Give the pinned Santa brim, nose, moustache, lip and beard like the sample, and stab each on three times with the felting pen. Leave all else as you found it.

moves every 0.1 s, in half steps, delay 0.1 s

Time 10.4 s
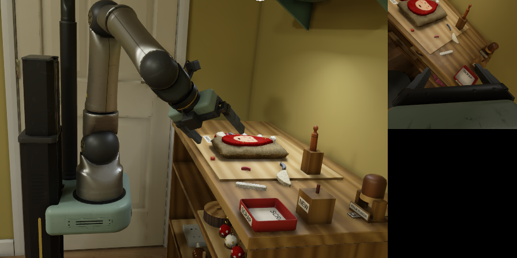C514 R521557457562566542577460450110e441494509

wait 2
R499500502
R501500504497498501500
R500500506497494501500
R499500510496492501500
R500500513496492501500
R500500515493492502500
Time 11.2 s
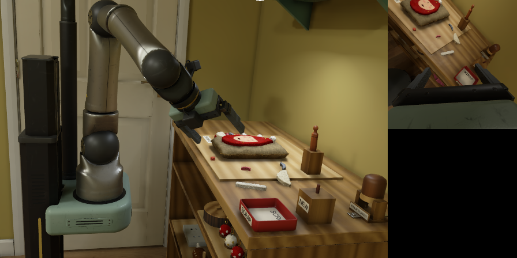C514 R521557459560568543579459455110e441494510

R500500515493490502500
R498498520491486503500
R498500520491484503500
R495500522491484503500
R495498523489484503500
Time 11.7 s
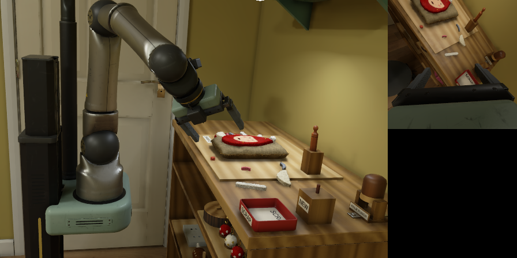C514 R520557464553572544585458468110e440494512

R494498525489480503500
R494498527489478503500
R494498527486478504500
R489496528484476503500e486498510
R488496526486476504500e484500505
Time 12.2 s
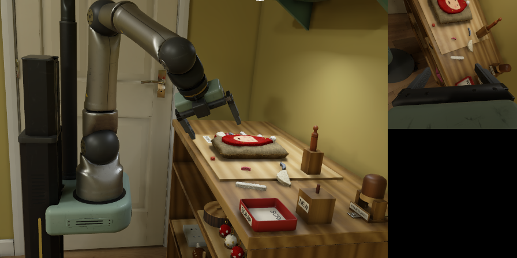C514 R519557471543579544590458487110e439494515

R487496529484470503500e482500505
R487496527484470503500
R485496522485472502500
R484496524485470502500e480500504
R482494524484468503500e477500499
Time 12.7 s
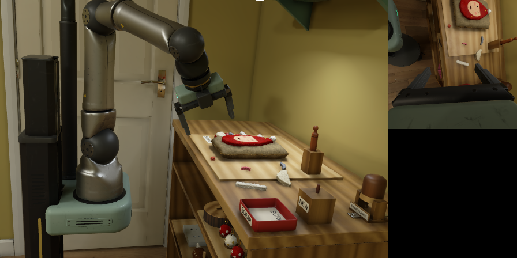C514 R514556478529586541590460519110e433494517

R483494520484468503500e477500499
R480494517485468502500e478502497
R481494515485468502500e477502495
R482492511485466502500e478502491
R481494509485466502500e479502487
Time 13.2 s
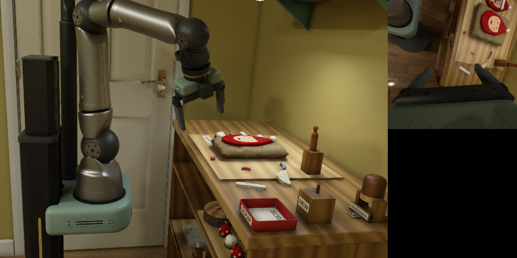C514 R510554483517592536581467548110e428494517

R482496505485466502500e478504483
R482496503485464502500e479504479
R484496499486464504500e483504476
R484498497486466504500e486504472
R487500494489464503500e487506469
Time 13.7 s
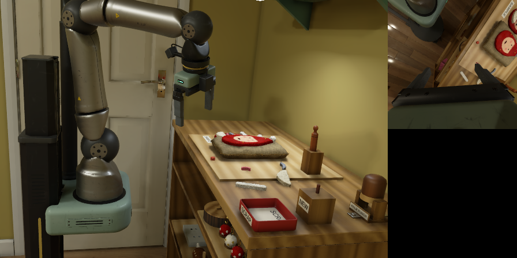C514 R504553484503597524557478579110e422495510

R490500491489464503500e490506465
R495502490489464503500e493506462
R495504488488464505500e497508461
R498506485488464505500e501508458
R503508484490464505500e505508458
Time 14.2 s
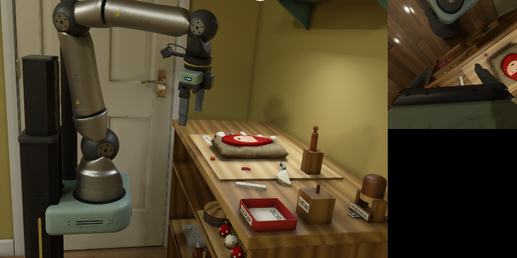C514 R502553481494599513527489596110e420497499

R507510483490464505500e511510457
R511512485489464507500e516510457
R515514486489464507500e520510456
R517516485491464508500e524510457
R519518485491466508500e530512459
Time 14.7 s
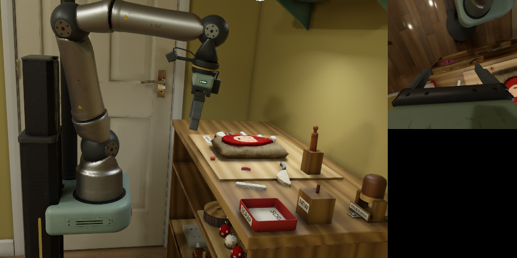C514 R505557476485599500493499600110e425500487

R525518487491466508500e533512462
R529520488491466510500e538514466
R530522491491466510500e542514467
R532522493491466510500e543512470
R535522496489468509500e546512475
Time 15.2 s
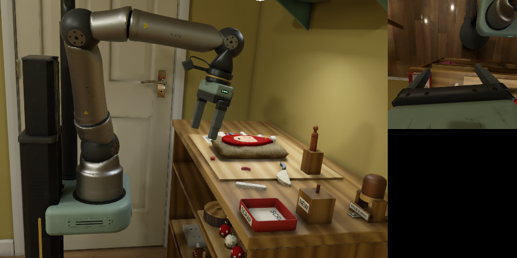C514 R513562473479597486461505592110e436503478

R538524499489468509500e548514480
R537524501491468510500e550514482
R537522503490470512500e551512485
R538522506490470512500e552512489
R539524508491470510500e550514495
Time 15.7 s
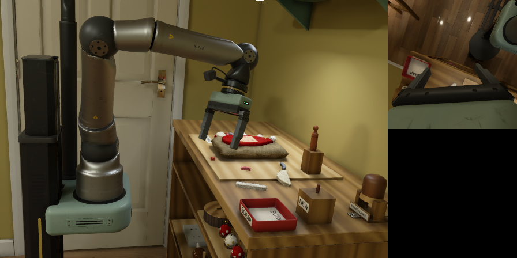C514 R522568473476593471437508577110e447506474

R537524509489472509500e549514497
R536522511489474509500e550512501
R537520516491474510500
R535520515491476510500
R533520517489476509500
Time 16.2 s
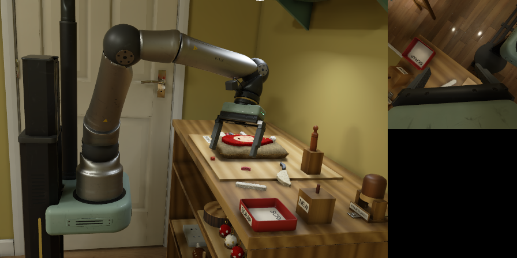C514 R532574476477587456418507557110e461510473

R532518518489478509500
R529516520491480508500e538508514
R528516517492480506500e533506517
R526514519492482506500e531508514
R524512518492484506500e530508512
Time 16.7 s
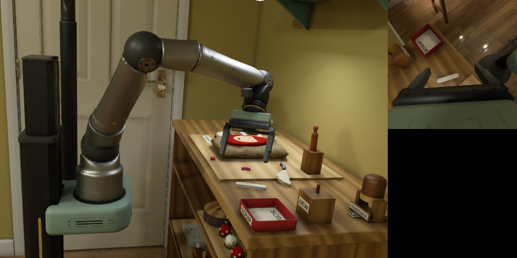C514 R541579482481580443407504537110e474514477

R520512517492484506500e527508513
R519510514494486506500e524506512
R517508514494488505500e522506511
R513508512495490503500e518504510
R511506512495492503500e514504509
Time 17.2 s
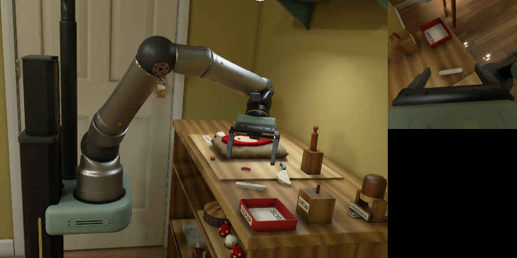C514 R547582486485575435403501524110e481515480

R510504509497494503500e512504508
R506504506497496501500
R505502504
R503502503500498500500
hold
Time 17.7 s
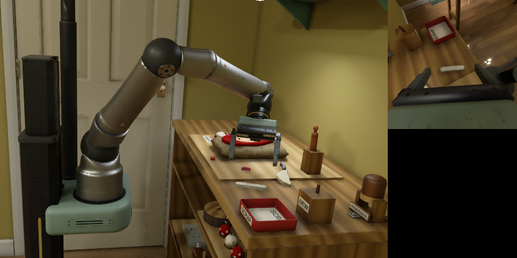C514 R549583488487573433402500520110e483516481

hold
R499498497500500500496
hold
R500500500
hold
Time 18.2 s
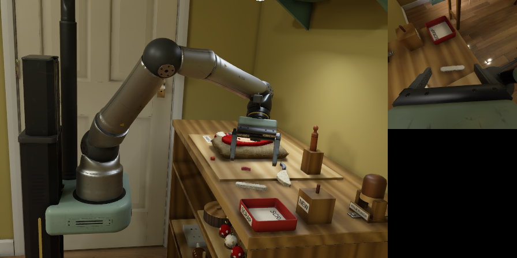C514 R549583488487573433402500519106e483516481

hold
hold
R499520489e498496506
R496540478e498494508
R496548472e501502498
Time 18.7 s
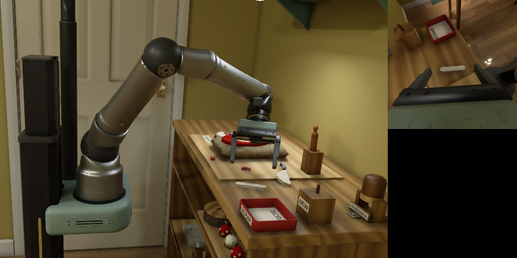C514 R548588485487573433402500519106e482515482

R496548474
R498544480
R499534491
R499520497
R500510500
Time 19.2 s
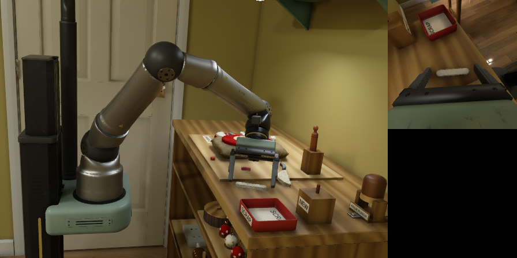C514 R548598481487573433402500519106e484518479

hold
hold
R500500500500500500476
R500500500
hold
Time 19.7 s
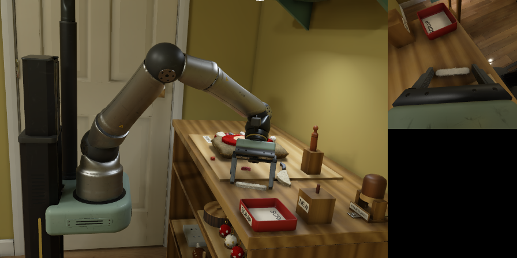C514 R548598481487573433402500519085e484519479

hold
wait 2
R499472502500498500500
R501446509500492500500
R508438534500472500500
R519444558500452500500
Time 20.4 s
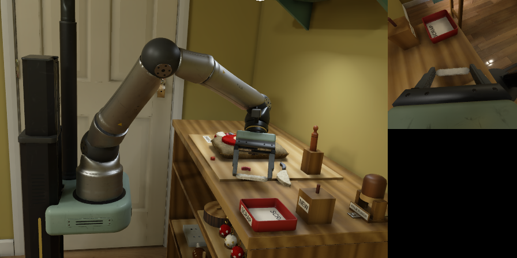C514 R549589484493573432400500510085e480514481

R521460574498440499500
R523480579498436499500
R523490581500436500500
R522490584502434501500
R521490586500434500500
